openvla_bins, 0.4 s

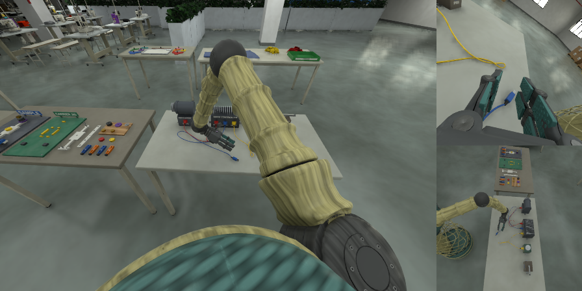R 76 -3 951, 85 50 17, -13 51 -85, 37. Base. Head -30 45. Camera 1612, 0 -70 -71

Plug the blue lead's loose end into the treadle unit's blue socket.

132 144 123 153 176 150 85 128 128 128 128 128
